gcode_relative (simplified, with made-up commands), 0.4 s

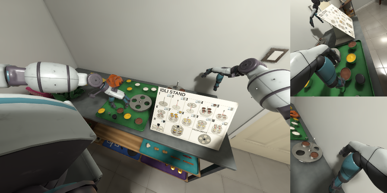R 959 103 195, 11 18 -98, 52 83 21, 119, tips 21 -14 152, 30 130 154, 6 130 154. L 390 512 84, 1 0 -100, -75 66 -1, 66, tips 21 -15 153, 34 -101 155, 9 -101 154. Base. Head 42 43. Camera 160 55 629, 54 49 -69, 67 -74 0

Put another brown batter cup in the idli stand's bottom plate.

T2 G91 G1 X-7.3 Y1.6 Z-12.0 A0.1 B0.1 C-0.4 S66.5
